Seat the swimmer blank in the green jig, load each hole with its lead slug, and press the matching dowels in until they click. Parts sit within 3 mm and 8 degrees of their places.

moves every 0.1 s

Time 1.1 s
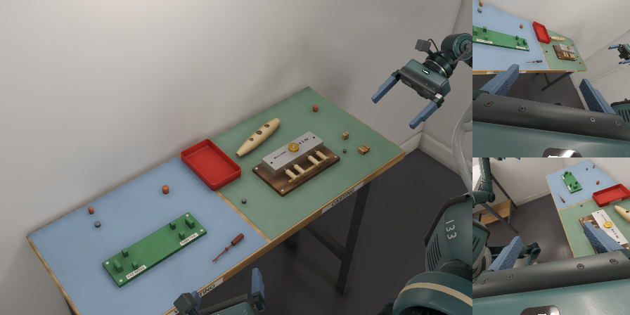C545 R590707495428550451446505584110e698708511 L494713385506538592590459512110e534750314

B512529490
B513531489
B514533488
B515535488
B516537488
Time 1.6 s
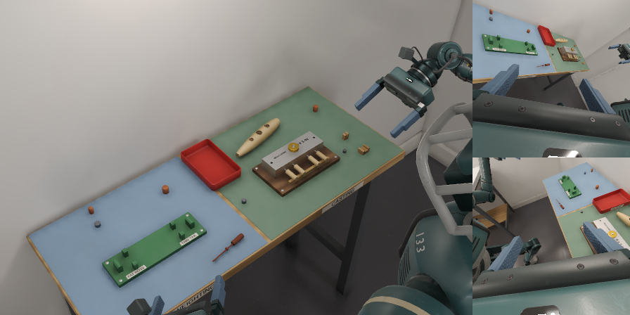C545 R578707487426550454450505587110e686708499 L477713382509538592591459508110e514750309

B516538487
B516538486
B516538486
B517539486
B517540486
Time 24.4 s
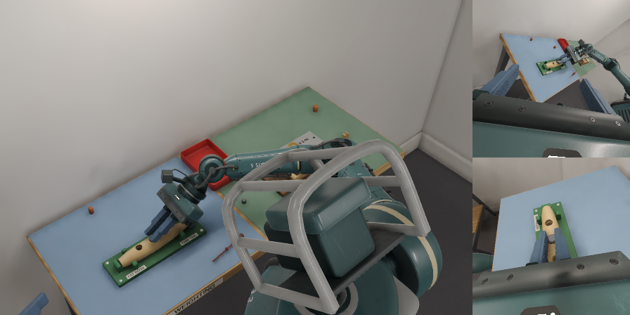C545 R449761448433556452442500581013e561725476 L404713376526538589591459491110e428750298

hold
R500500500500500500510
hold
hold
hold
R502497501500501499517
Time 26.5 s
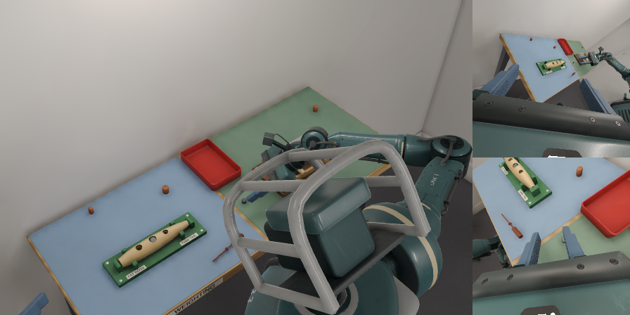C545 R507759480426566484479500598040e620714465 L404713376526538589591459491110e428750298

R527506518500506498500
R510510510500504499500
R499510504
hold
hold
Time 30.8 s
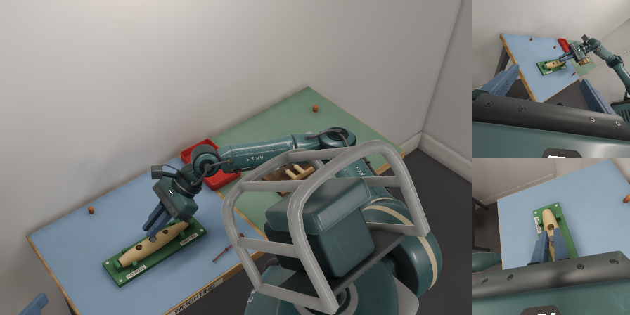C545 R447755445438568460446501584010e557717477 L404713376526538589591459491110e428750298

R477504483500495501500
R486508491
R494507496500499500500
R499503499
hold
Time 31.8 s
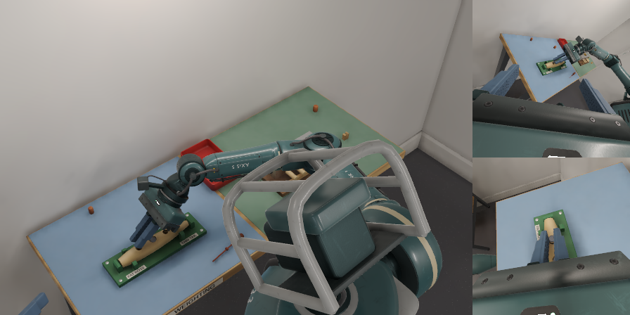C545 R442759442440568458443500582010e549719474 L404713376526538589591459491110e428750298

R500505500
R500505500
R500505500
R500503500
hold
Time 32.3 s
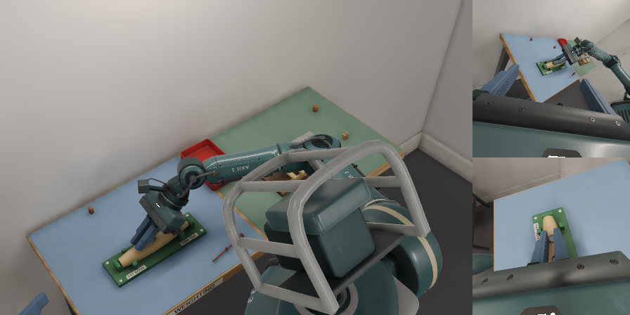C545 R442761442440568458443500582010e549720474 L404713376526538589591459491110e428750298

hold
R500500500500500500510
hold
hold
hold
R501499501500500500520
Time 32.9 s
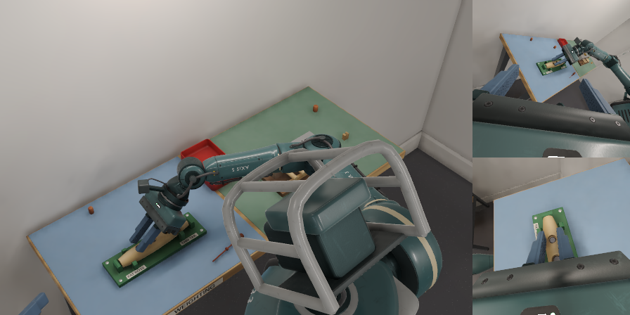C545 R442761442440568458443500582020e549720474 L404713376526538589591459491110e428750298

R506494503500501500500
R513489507
R526489516500503500500
R538492524500505500500
R545494528500506501500
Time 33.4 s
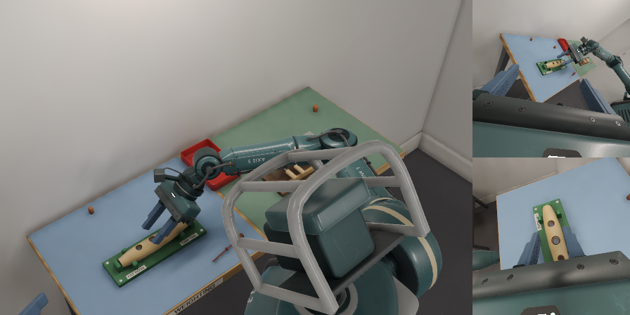C545 R450758447438568460446500584040e561718478 L404713376526538589591459491110e428750298

R547495529499506500500
R549497530499506500500
R549498529500505500500
R548499529500505500500e550494494
R547498529500506500500
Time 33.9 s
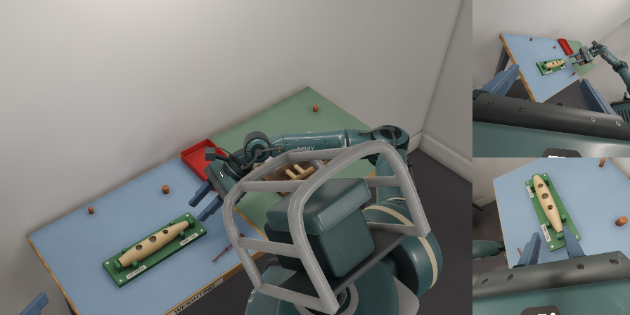C545 R478755463433567468457500590040e590717477 L404713376526538589591459491110e428750298

R548498530500506500500
R548500529499506500500
R548500530499506500500
R548501530500505500500
R548500530500505500500
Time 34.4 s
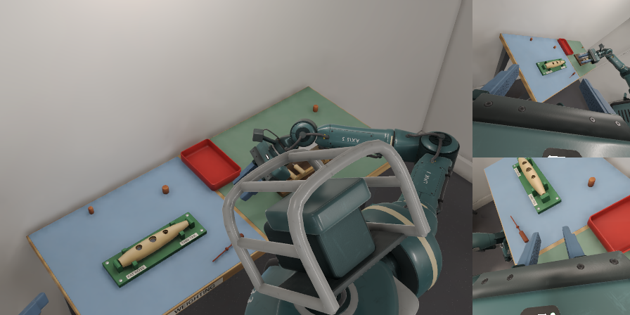C545 R505755479429566475467500594040e614715468 L404713376526538589591459491110e428750298

R548500529500506500500
R548500529500506500500
R548500530500506500500
R548500530500506500500
R548501530500506500500
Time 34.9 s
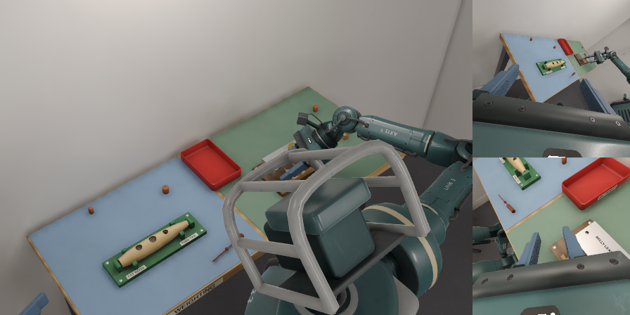C545 R531754495427566483478500598040e629711457 L404713376526538589591459491110e428750298

R548501530500506500500
R548501530500506500500
R548502530500506500500
R549502530500506500500
R548503530500506500500
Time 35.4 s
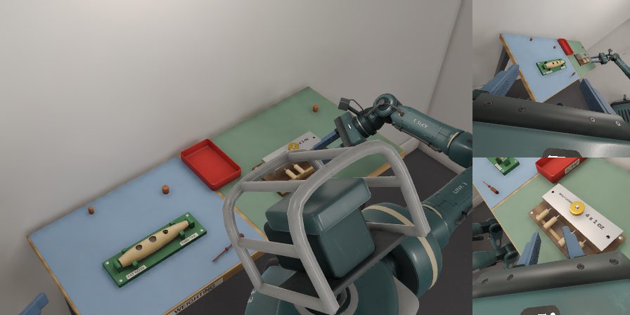C545 R558755511425566491489500599040e635708451 L404713376526538589591459491110e428750298

R548504530500506500500
R548505529500506500500
R547506529499506500500
R545508528500506500500
R539509525500505500500
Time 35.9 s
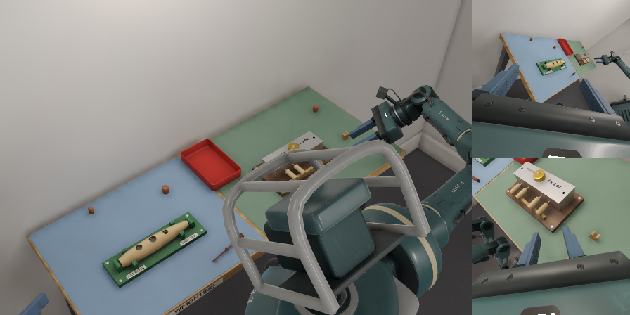C545 R583758526424565500500501600040e633709453 L404713376526538589591459491110e428750298

R522511518500504500500
R504513511
R498509505
R499503502
hold
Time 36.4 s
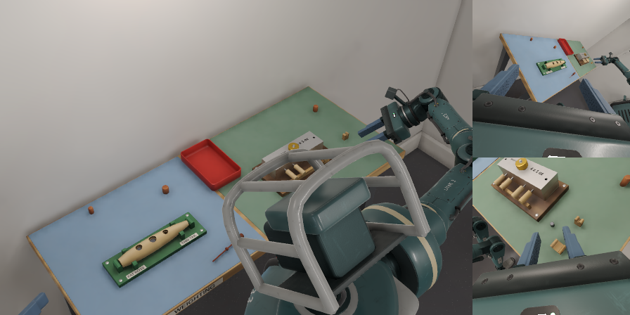C545 R589762531424565502503501600040e630712456 L404713376526538589591459491110e428750298

hold
R493505500500500500483
R486510501
R482514501
R482514501
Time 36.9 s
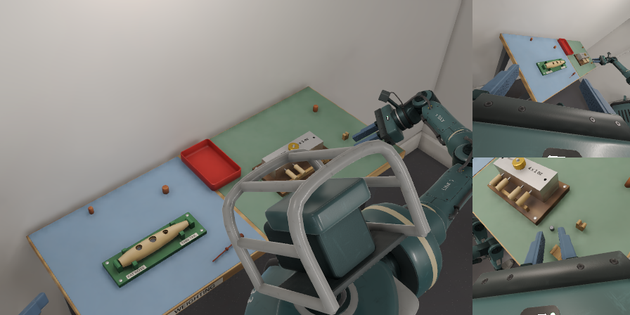C545 R585765532424565502503501600025e629713457 L404713376526538589591459491110e428750298

R484512500
R487510500
R490507500
R493505500
hold
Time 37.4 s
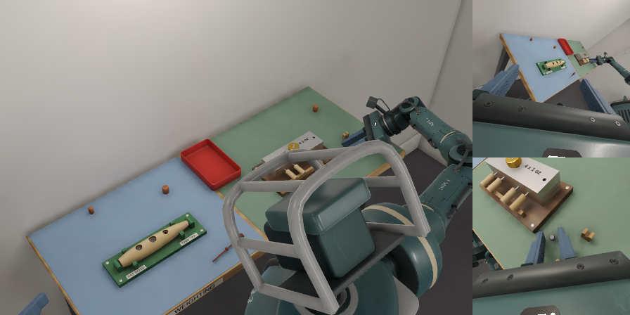C545 R578771532424565502503501600023e627714459 L404713376526538589591459491110e428750298

hold
R500499501500500500476
hold
R500500500
hold
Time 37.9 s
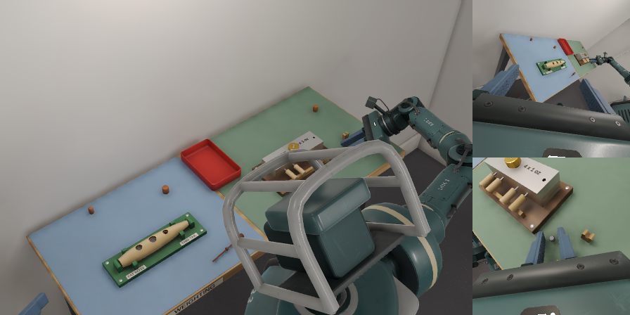C545 R577771532424565502503501600021e627715459 L404713376526538589591459491110e428750298

hold
hold
hold
hold
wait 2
R500491500
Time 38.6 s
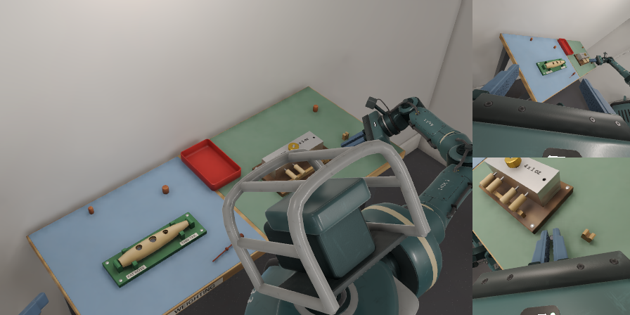C545 R578771532424565502503501600008e627714459 L404713376526538589591459491110e428750298

R498481499
R490471493500499500500
R479469486500497500500
R468474479500496500500
R460481473500496500500
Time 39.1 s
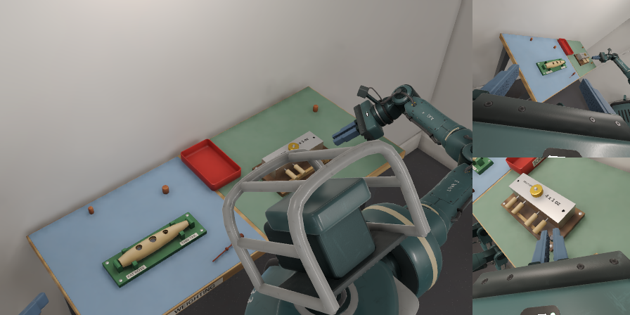C545 R569758527424565500500500600008e631711455 L404713376526538589591459491110e428750298

R457488471500496500500
R456492471500496501500
R456495471500496501500
R456497470500496500500
R455498470500495500500
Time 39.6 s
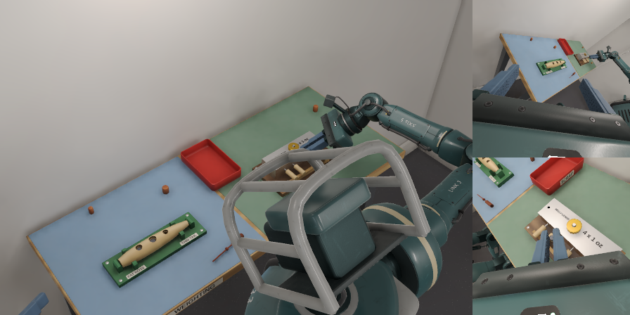C545 R543753510424565494492500600008e632710454 L404713376526538589591459491110e428750298

R456499470500495500500
R456499470499496500500
R456499471500497500500
R455500471500496501500
R456500471500496501500e479505517
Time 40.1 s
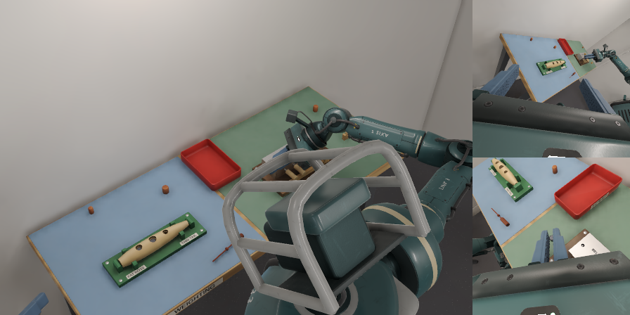C545 R519753494425565488484501599008e625714461 L404713376526538589591459491110e428750298

R456500470500496500500
R456499470500496500500
R456500471500496500500
R456500472500496500500
R456500471500496500500
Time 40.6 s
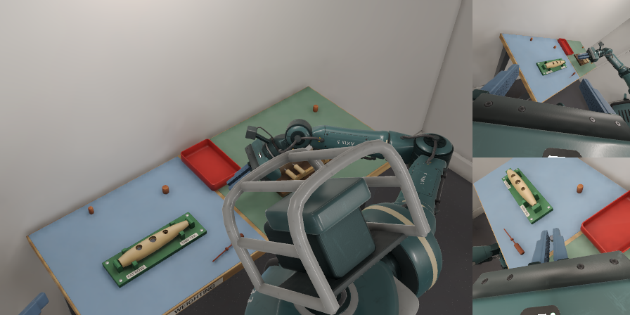C545 R497753480426565483478500597008e610717470 L404713376526538589591459491110e428750298

R456500470500496500500
R456500470500497500500
R456501471500497501500e457501512
R456501471500496501500
R457502472500496500500
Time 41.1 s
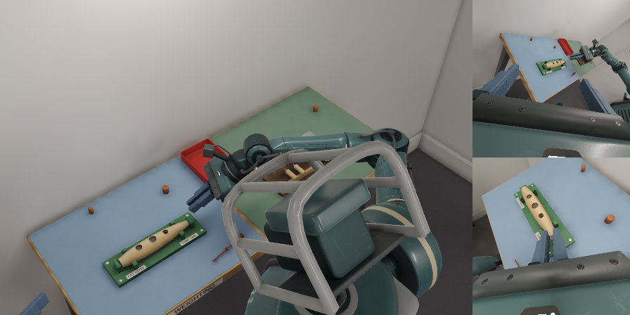C545 R473754464427565478471500596008e588719478 L404713376526538589591459491110e428750298

R459503473500496500500
R464504476500497500500
R475508483
R486511491500499500500
R495508496
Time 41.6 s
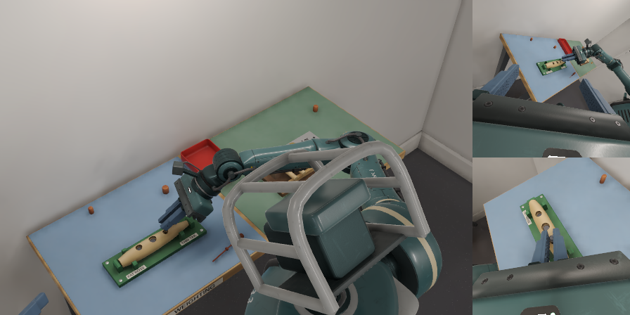C545 R456758454429565474466500594008e570722478 L404713376526538589591459491110e428750298

hold
hold
hold
R500502500
R501504500
R501505500
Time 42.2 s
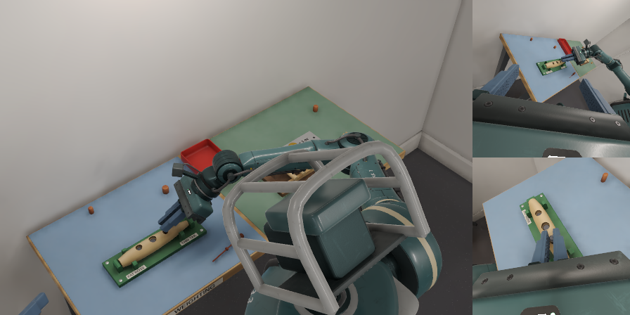C545 R456759453429565474466500594008e570723478 L404713376526538589591459491110e428750298

R500504500
R500504500
R500505500
R500504500
R500503500
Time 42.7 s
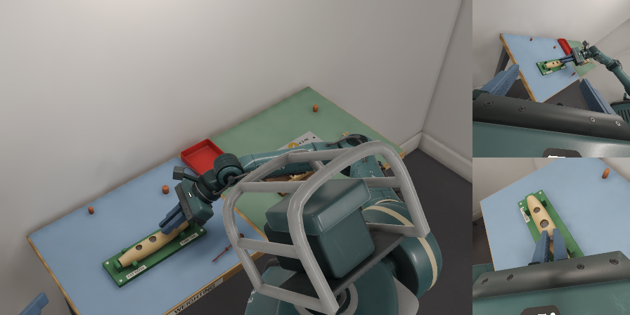C545 R456761453429565474466500594008e570724478 L404713376526538589591459491110e428750298

hold
hold
hold
R500500500500500500510
R500500500500500500509
hold
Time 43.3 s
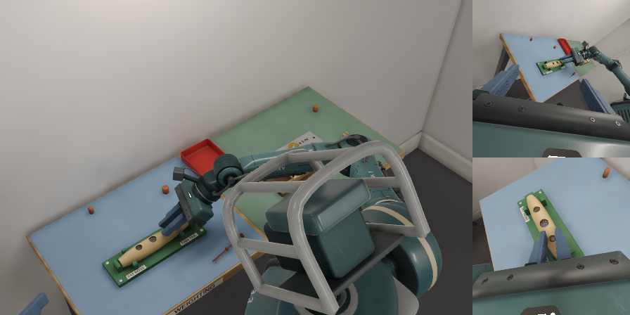C545 R456762453429565474466500594018e570724478 L404713376526538589591459491110e428750298

hold
R500497502500501500523
R501492506500502500500
R504490516500504500500
R508493530500508500500
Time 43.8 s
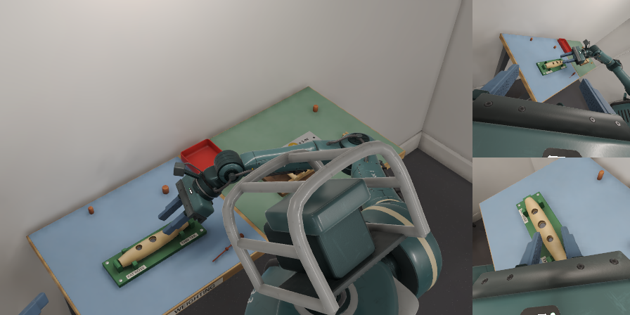C545 R457759456428565476469500595040e571723478 L404713376526538589591459491110e428750298

R510496542500511500500
R511498547500512501500
R512499549500513500500
R513501550501513500500e514495500
R511501547501513500500e510495500
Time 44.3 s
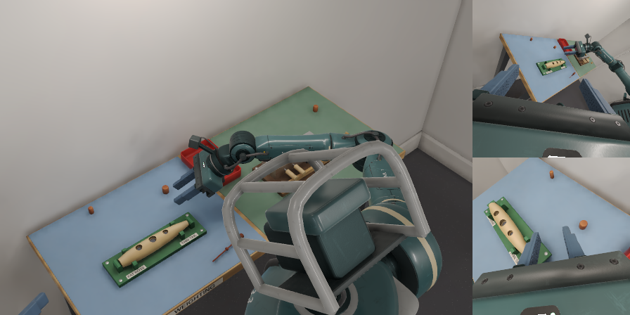C545 R463758478425565491488500599040e580721478 L404713376526538589591459491110e428750298

R509503541500511500500e506498500
R503505531500509500500
R495508517
R491508506500502500500
hold
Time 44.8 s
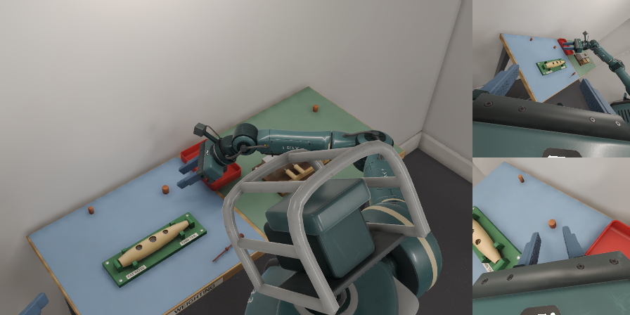C545 R464761495424565503504500600040e579721478 L404713376526538589591459491110e428750298

hold
hold
R493504501500500500490
R485510501
R481514501
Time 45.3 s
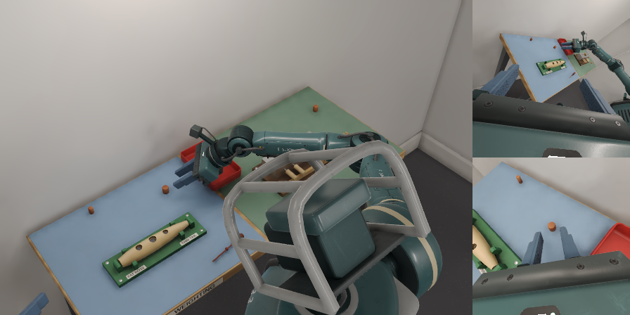C545 R461763495424565503504500600030e576723478 L404713376526538589591459491110e428750298

R481514501
R484512501
R487510500
R491507500
R494504500
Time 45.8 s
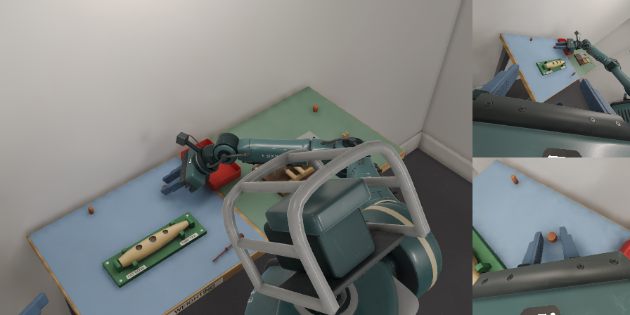C545 R453769496424565503504500600030e567726477 L404713376526538589591459491110e428750298

R497502500
hold
hold
R500500500500500500470
hold
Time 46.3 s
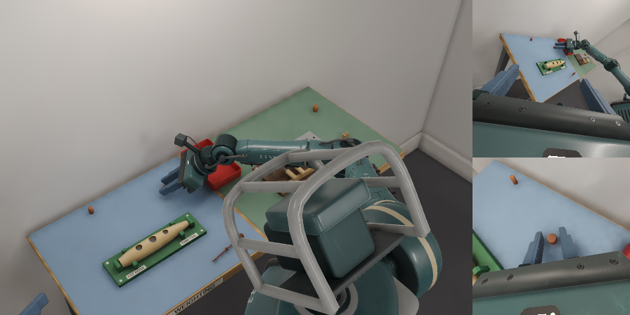C545 R452770496424565503504500600024e566726477 L404713376526538589591459491110e428750298

hold
hold
hold
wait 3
R500490500
R500480496500499500500
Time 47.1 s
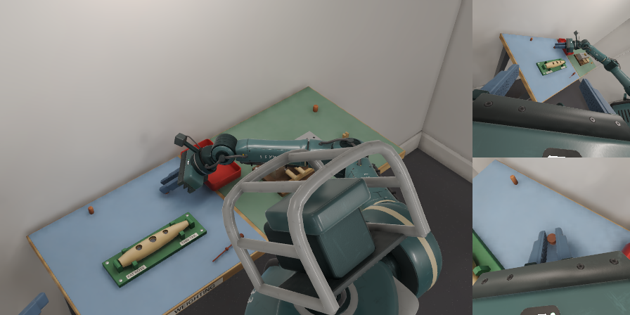C545 R452768496424565503504500600016e566726477 L404713376526538589591459491110e428750298

R499474481500494500500
R498474465500489500500
R497477452500487500500
R497483446500485500500
R497489443500484500500
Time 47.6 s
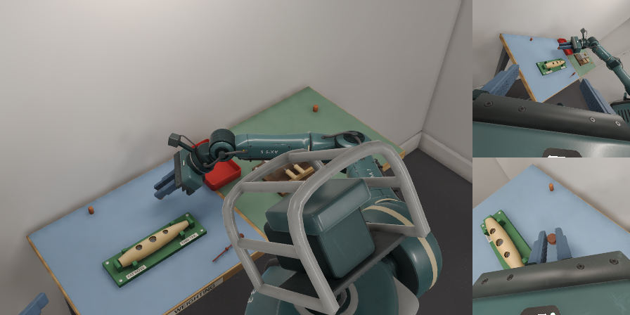C545 R451757479425565491488500599016e567721478 L404713376526538589591459491110e428750298

R497492443500485500500
R498495445500486500500e490497499
R499498451500487500500e490497499
R499504465500490500500
R499508480499495500500
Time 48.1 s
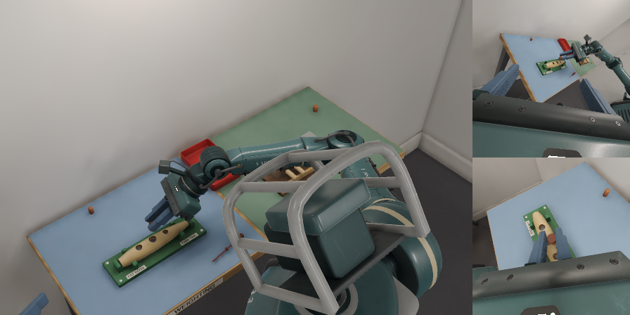C545 R449754450430565472462499593016e562721477 L404713376526538589591459491110e428750298

R499507491499498500500
R500503497500499500500
hold
hold
hold
R500502500
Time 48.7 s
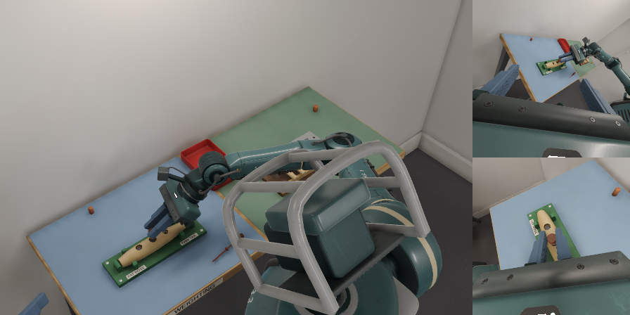C545 R449756448430565470460500592016e561722477 L404713376526538589591459491110e428750298

R500504500
R500504500
R499503500
R499504500
R500506500
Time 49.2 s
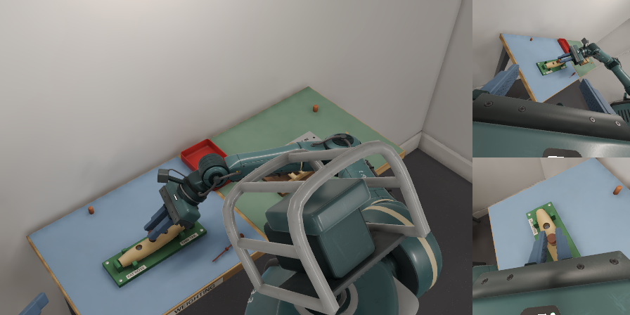C545 R449758448430565470460500592016e561723477 L404713376526538589591459491110e428750298

R501506500
R500506501
R500506501
R500506500
R500507500
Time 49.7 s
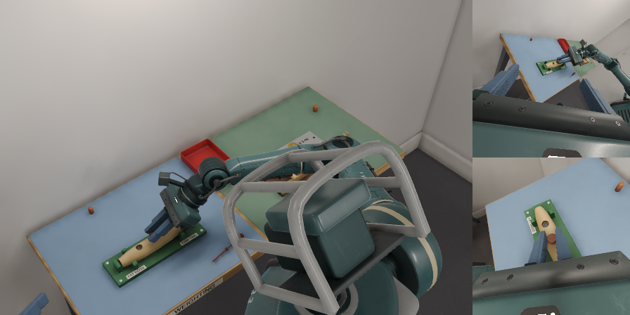C545 R449760448430565470460500592016e561724477 L405713376526538589591459491110e428750298

R500500500500500500500
R500500500500500499500
hold
hold
hold
hold
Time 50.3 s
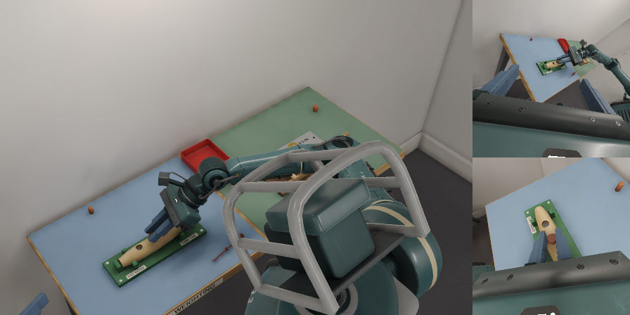C545 R449760448430565470460500592016e561724477 L404713376526538589591459491110e428750298

R500500500500500500510
R500500500500500500509
hold
hold
R500499500500500500515
R498494501500501500500
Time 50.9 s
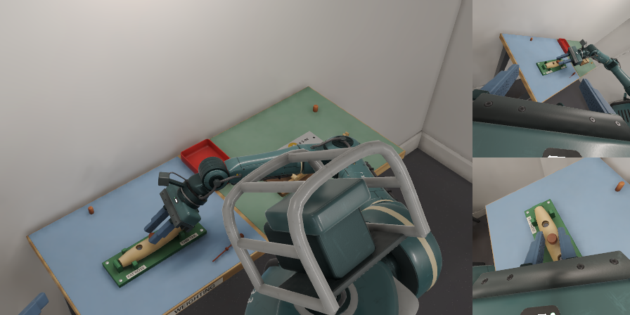C545 R449760448430565470460500592027e561724477 L404713376526538589591459491110e428750298

R496488503500504500500
R490490507500509500500
R484496511500514500500
R480500514500517501500
R480501515500518501500
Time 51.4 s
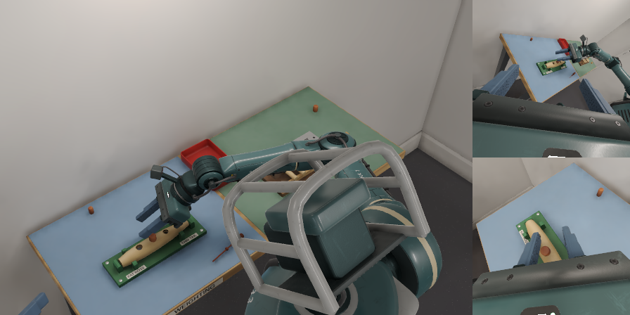C545 R443757452425565484478500598040e557721476 L404713376526538589591459491110e428750298

R479501516500518501500
R479500515500518500500
R480501515500518500500
R480501515500519501500
R481502515500519502500
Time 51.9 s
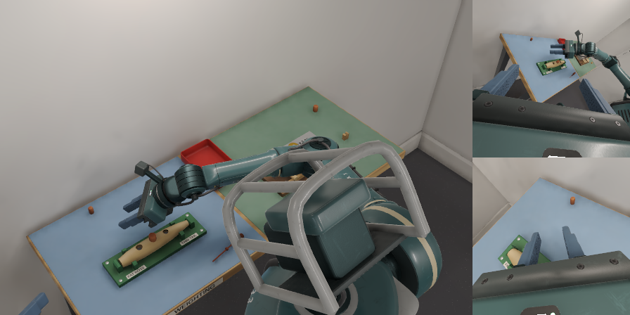C545 R432757461424564509511499599040e547722473 L404713376526538589591459491110e428750298

R481502515500519501500e477502489
R481502515500518501500
R481501515500518501500
R482503515500517500500
R482503514501515500500
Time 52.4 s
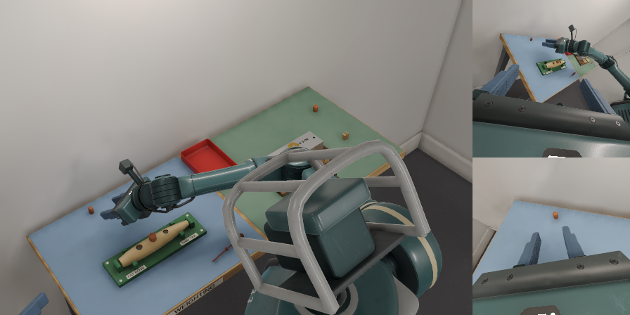C545 R422758469430563534543499590040e534723466 L404713376526538589591459491110e428750298

R483506512501511501500
R486508510500506501500
R492506506500503500500
R497502502
hold
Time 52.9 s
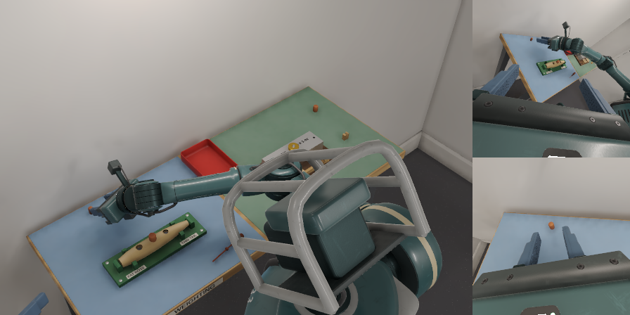C545 R416761473434562543554499584040e526724460 L404713376526538589591459491110e428750298

hold
R494505504500500500486
R488510508
R484514509
R484514509
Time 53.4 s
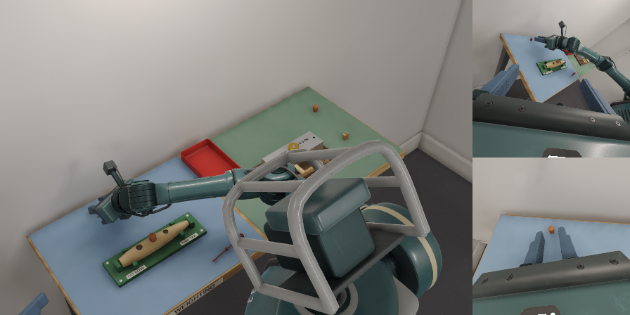C545 R412764476434562543554499584026e522725457 L404713376526538589591459491110e428750298

R486512508
R489509506
R492506504
R495504503
R497502502
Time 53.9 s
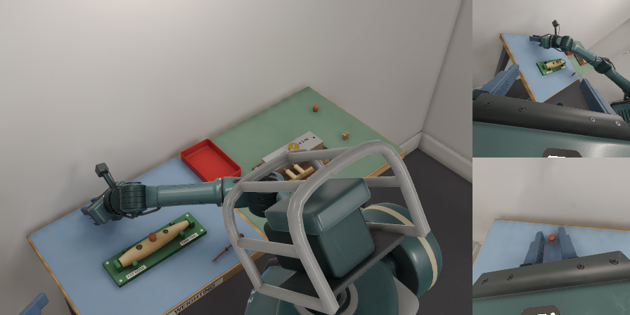C545 R406769479434562543554499584026e517726450 L404713376526538589591459491110e428750298

hold
R500500500
R501500501500500500474
hold
R500500500
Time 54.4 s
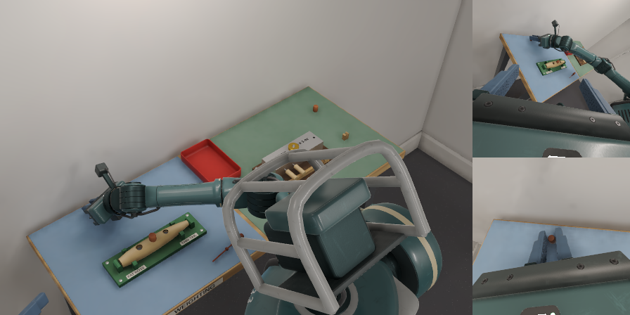C545 R406769479434562543554499584016e517727450 L404713376526538589591459491110e428750298

hold
hold
hold
R500490499500499500500
R503481498500498500500
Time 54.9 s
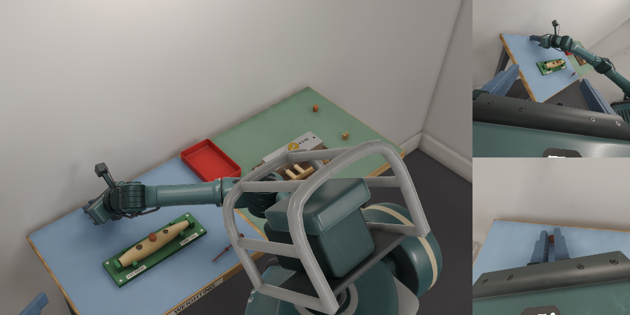C545 R406768479434562542553499585011e517726450 L404713376526538589591459491110e428750298

R515476493500493500500
R529477486500488500500
R539480482500484500500
R544484478500482500500e551493537
R546489477499481500500e551494531
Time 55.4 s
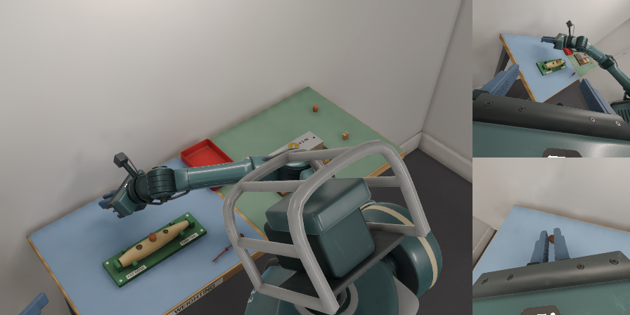C545 R421757472426562527533499594011e536723468 L404713376526538589591459491110e428750298

R548493476499480499500
R548496476500480499500
R549497475500480500500
R547499476499482500500
R543500479499483500500e541493508
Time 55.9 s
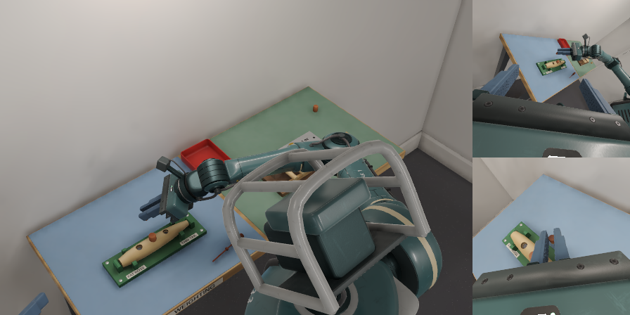C545 R447754459422562500499499600011e562721477 L404713376526538589591459491110e428750298

R531504484500487499500
R519508491500492499500
R509508495
hold
hold
